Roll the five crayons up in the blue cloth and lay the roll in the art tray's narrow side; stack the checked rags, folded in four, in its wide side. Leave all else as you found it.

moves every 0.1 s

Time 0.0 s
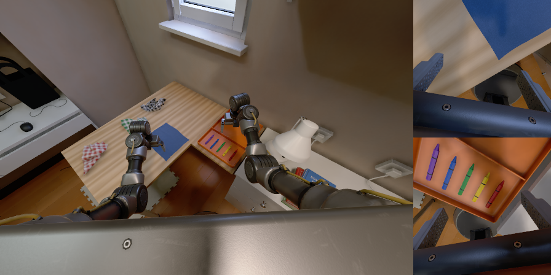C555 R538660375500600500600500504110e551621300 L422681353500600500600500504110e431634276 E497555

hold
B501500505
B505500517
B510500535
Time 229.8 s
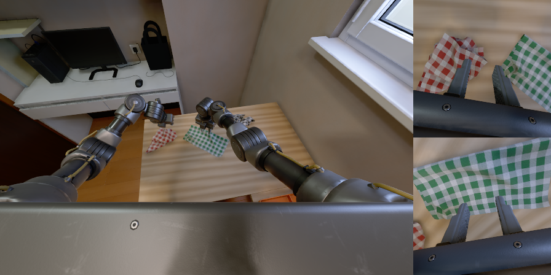C558 R500678373501600500590499457040e537603310 L444664379502591540600500494033e403609303 E500558

hold
hold
hold
hold
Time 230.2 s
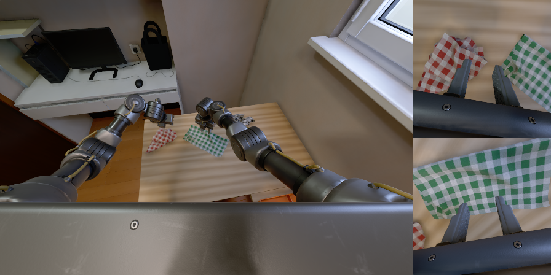C558 R499678374500600500590500457040e537603310 L443663379502591540600501494033e402610303 E500558

R500501500 L499501500
R500505500e500505500 L500505500e499505500
R501513500e500513500 L500513499e499513500
R500522500e500519501 L500522500e499521499
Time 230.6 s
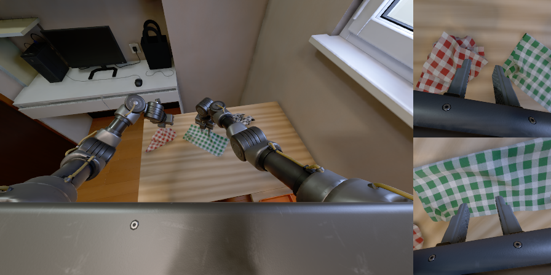C558 R499678374500600500590500457040e537603311 L443664379502591540600501493033e402610303 E500558

R500527500e499521501 L500527501e499524498
R499527501e499520501 L500527501e500524498
R500523500e500521500 L500523500e500523499
R500520500e500521500 L501521499e500522500
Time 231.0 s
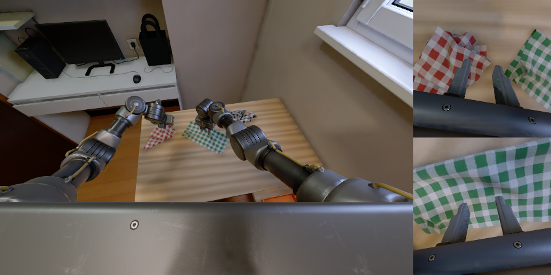C558 R499680373501600500590499457040e537601311 L443665379502592540600501493033e402609302 E500558

R501518500e501523499 L501518499e500521501
R500513500e501523499 L501513500e500518502
R500506500
hold
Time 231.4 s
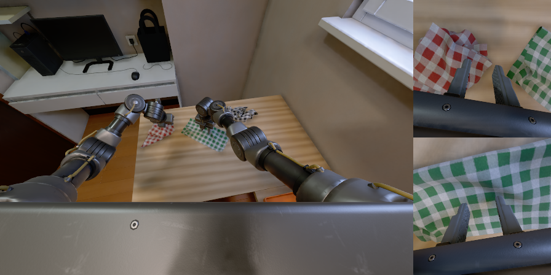C558 R499678374500600500590499457040e537603310 L443663379502591540600500493033e402609303 E500558

hold
hold
hold
R500504500500501500500
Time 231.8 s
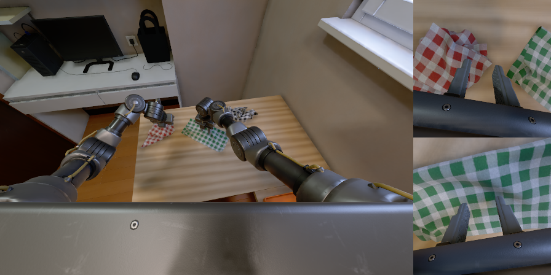C558 R499678374500600500590500457040e537603311 L443664379502591540600501493033e402609303 E500558

R501508500
R501510499
R500510500
R500508500
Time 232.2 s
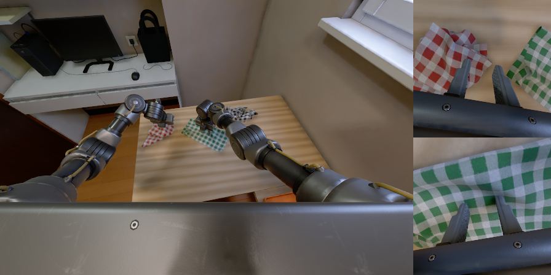C558 R499682374500600500590499456040e536602311 L443664379502591540600501493033e402609303 E500558

R500506500
hold
R500502500
hold
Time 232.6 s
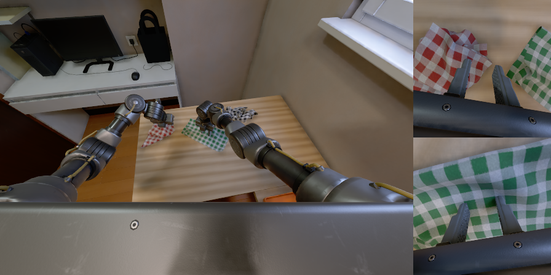C558 R499683374500600500590500456040e535601312 L443664379502591540600501493033e402609303 E500558

hold
hold
R500502500500500500496
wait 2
R501502500500500500506
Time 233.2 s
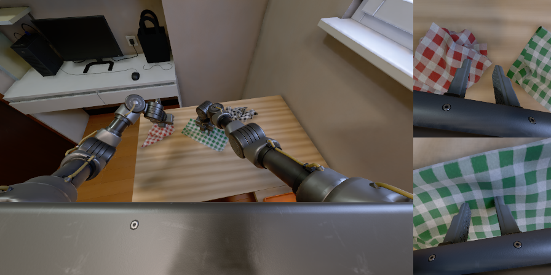C558 R499683374500600500590500456036e535600312 L443664379502591540600501493033e402609303 E500558

R501502499500500500507
R501502499500500500509 L500500500
hold
R501502499500500500496
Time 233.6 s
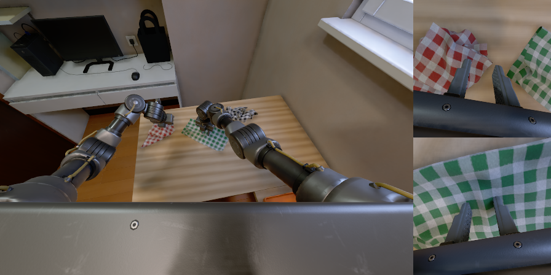C558 R499683374500600500590500456033e535601312 L443664379502591540600501493033e402609303 E500558

hold
hold
R501502499500500500506
hold
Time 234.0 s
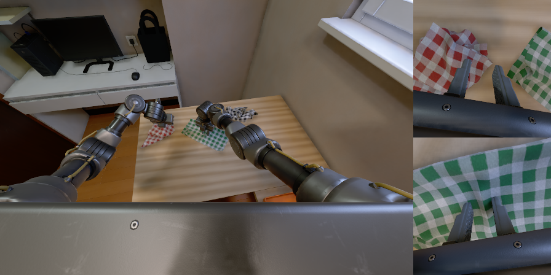C558 R499683374500600500590500456029e536601312 L443664379502591540600501493033e402609303 E500558

hold
hold
R501502500499500500496
hold
R500502500500500500497
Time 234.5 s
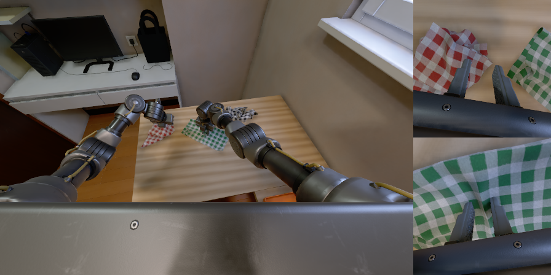C558 R499683374500600500590500456025e535600312 L443664379502591540600501493033e402610303 E500558

hold
hold
R501502499
R501502499500500500496
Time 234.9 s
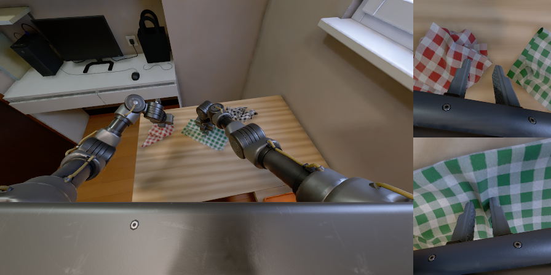C558 R499683374500600500590500456022e535601312 L443664379502591540600501493033e402609303 E500558

hold
R501502499500500500497
hold
hold
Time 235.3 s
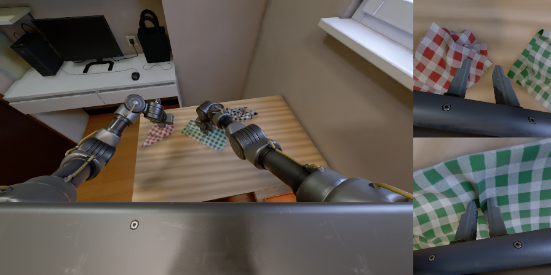C558 R499683374500600500590500456016e536601311 L443664379502591540600501493033e402609303 E500558

hold
R500502500500500500496
hold
R500502499500500500497
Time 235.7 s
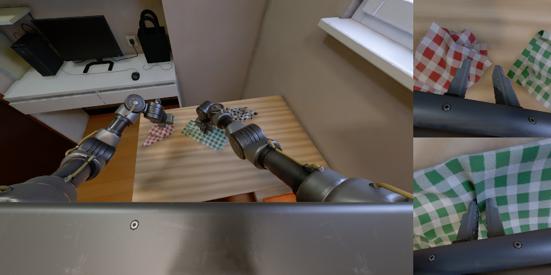C558 R499683374500600501590500456009e536601312 L443664379502591540600501493033e402610303 E500558

hold
R501502499499500500497
hold
R500502500500500500505
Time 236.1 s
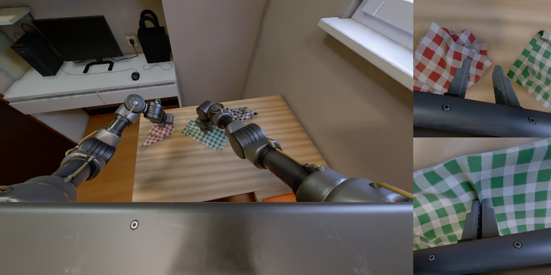C558 R500683374500600500590500456003e535601312 L443664379502591540600501493033e402610303 E500558

hold
R500502500500500500497
hold
R500502499500500500497
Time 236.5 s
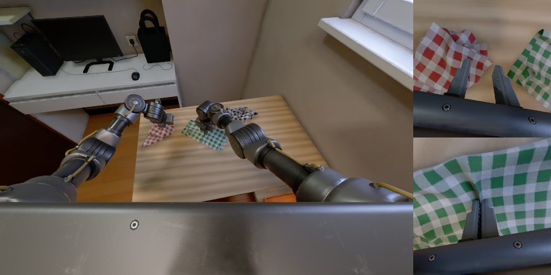C558 R500683374500600500590500456002e535601312 L443664379502591540600501493033e402609303 E500558

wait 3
R500502499500500500506
hold
hold
R500502499500500500510
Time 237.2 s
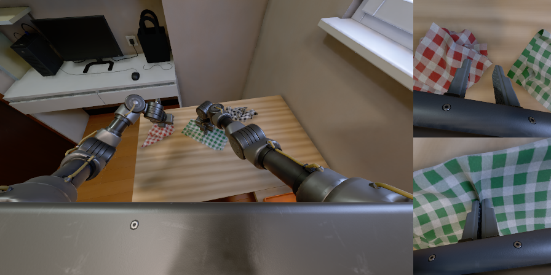C558 R499683374500600500590500456002e536601312 L443664379502591540600501493033e402609303 E500558

R500502500500500500506
hold
R500502500
R499502500499500500512
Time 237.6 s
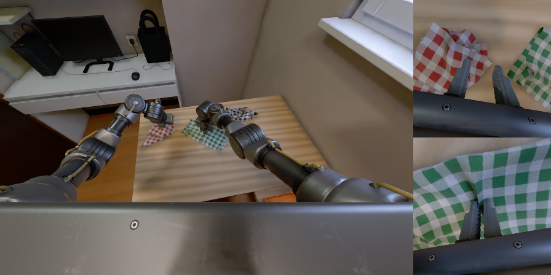C558 R499683374500600501590500456007e535601312 L443664379502591540600501493033e402609303 E500558

hold
R499501500500500500518
R499501500
R499501500500500500524
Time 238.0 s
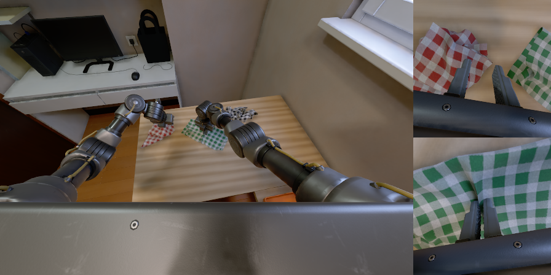C558 R499683374501600500590500456006e535600312 L443664379502591540600501493033e402610303 E500558

R498501500
hold
hold
R500501500
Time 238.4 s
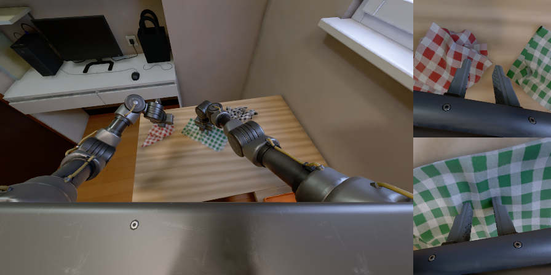C558 R498683374501600500590499456030e534598313 L443664379502591540600501493033e403609303 E500558

hold
R500501500500500501507
hold
hold
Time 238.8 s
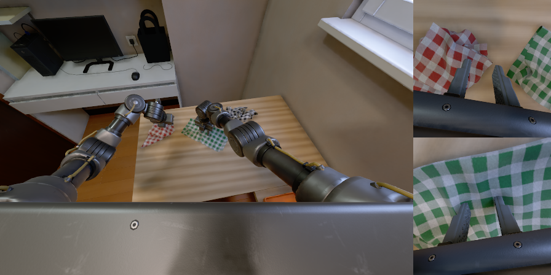C558 R498683374500600500590500456037e534599313 L443664379502591540600501493033e402609303 E500558

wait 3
R500499500
R502494499
R504489498
R507487497
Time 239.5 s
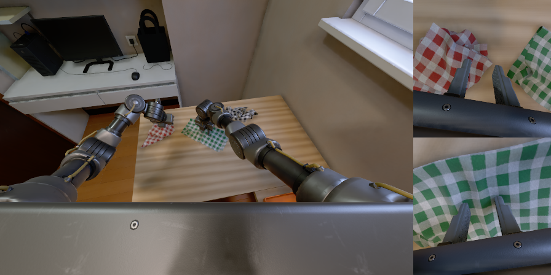C558 R499681374500600500590500456037e536602311 L443664379502592540600500493033e403609303 E500558

R512490494
R518495491
R528499487500500500497
R537500483
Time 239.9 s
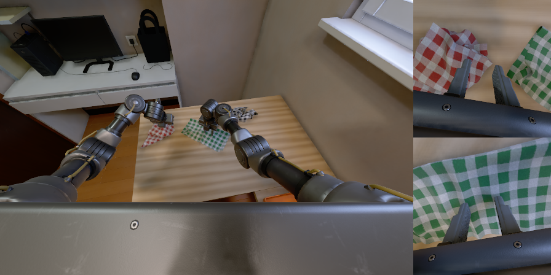C558 R506678370500600500590501456037e542612305 L443664379502591540600500493033e403609303 E500558

R543501480
R544501479
R539501482
R530500487
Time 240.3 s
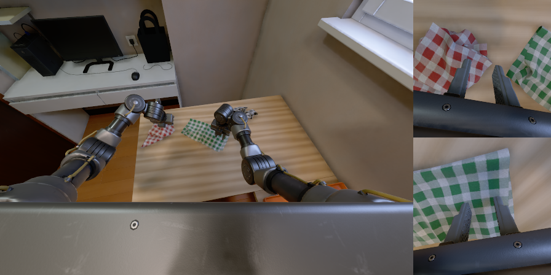C558 R521678363499600501590501456034e549624293 L443664379502591540600501493033e402609303 E500558

R518500492
R507500496499500499497
hold
R500500500
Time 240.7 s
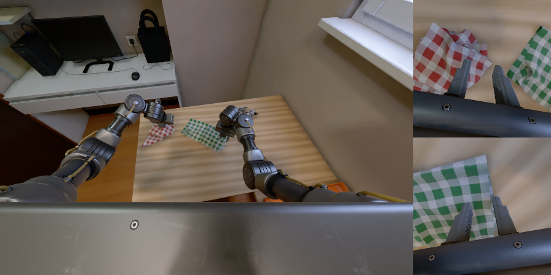C558 R527678360500600500590500456031e550626290 L443664379502591540600501493033e402609303 E500558

hold
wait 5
R500499500
hold
hold
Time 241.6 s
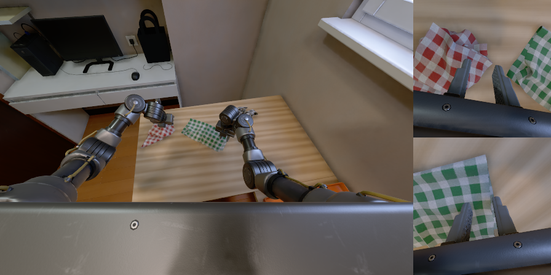C558 R527678360500600500590500456031e550626290 L443664379502591540600501493033e402609303 E500558

hold
R500503498501500501500e501500501
R499507497501500502500e503502499
R499510497501500502500
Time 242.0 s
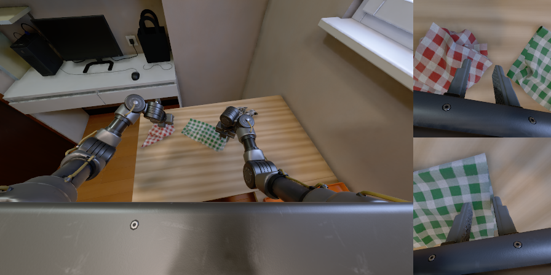C558 R527680360499600501590502456031e550626290 L443664379502591540600501493033e402609303 E500558

R499510497501500502500
R499508498
R500507499
R500505500
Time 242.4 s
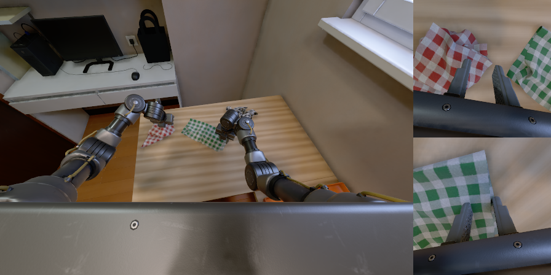C558 R527683359497600502590503456031e552627289 L443663379502591540600501493033e402609303 E500558

hold
R500502500500500500497
R500502500500500500508
hold
R500502500
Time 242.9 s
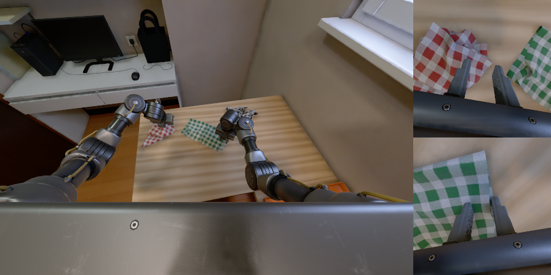C558 R527683359498600502590503456028e552627290 L443663379502591540600501493033e402609303 E500558

hold
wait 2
R499502500500500500496
R499502501
R498502501499500500496
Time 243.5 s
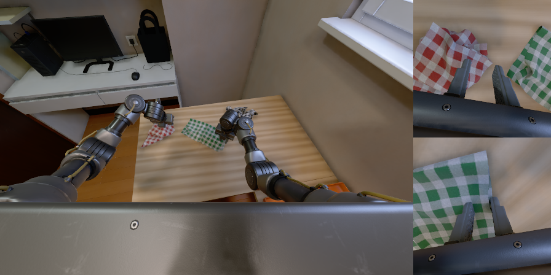C558 R527683360498600502590503456025e552627290 L443663379502591540600501493033e402609303 E500558

R498502501
R497502501500500500496
R497502501
R498502501500500501496
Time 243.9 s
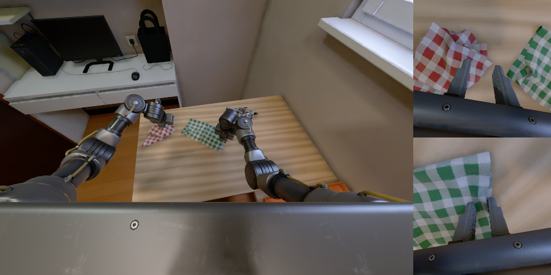C558 R526683360498600501590502456019e552626291 L443663379502591540600501493033e402609303 E500558

R498502501
R497502501500500501496
R497502501
R497502501501500501497
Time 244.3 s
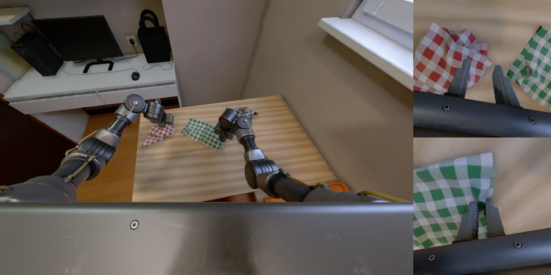C558 R525683360497600501590503456012e552626291 L443663379502591540600501493033e402609303 E500558

R497502501
R497502501500500501497
hold
R498502501500500500497
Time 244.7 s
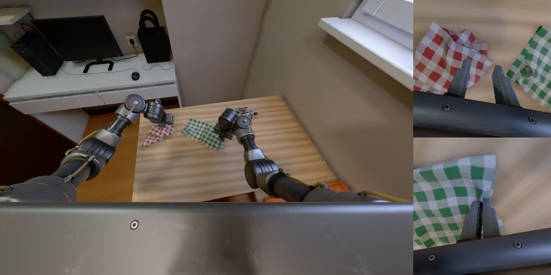C558 R524683361496600502590504456004e551626291 L443663379502591540600501493033e402609303 E500558

hold
R499502500
hold
hold
R497493501500500500506
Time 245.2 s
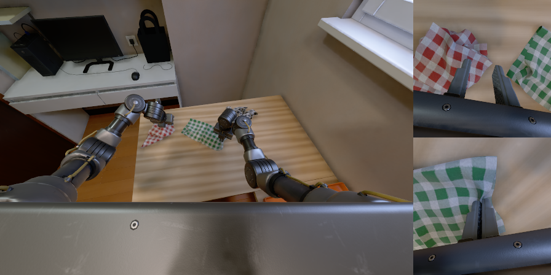C558 R524683361497600502590504456002e551625291 L443663379502591540600501493033e402609303 E500558

R495485502
R492479504
R490478504501500499500
R490482504502500499500
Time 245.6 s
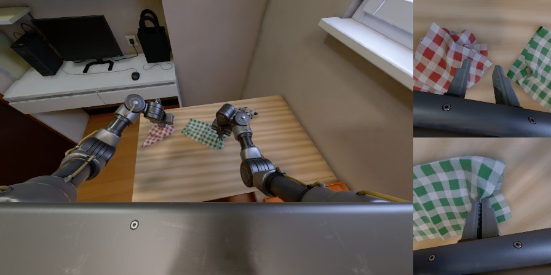C558 R521675362497600503590504456002e547624292 L443664379502591540600501493033e403609303 E500558

R492486504
R496493502501500500500
hold
R500500500
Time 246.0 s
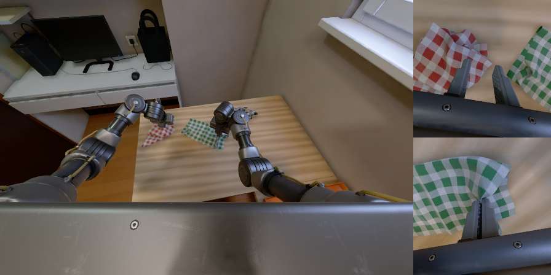C558 R519672363497600504590504456002e545624292 L443664379502591540600501493033e402609303 E500558

hold
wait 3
R501501499
R503505498499500500500
R507510496
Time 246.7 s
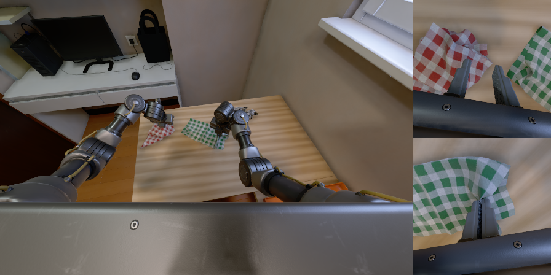C558 R519672363497600504590504456002e546624292 L443664379502591540600501493033e402609303 E500558

R510514495498500500500
R512516494
R511515495
R510513495
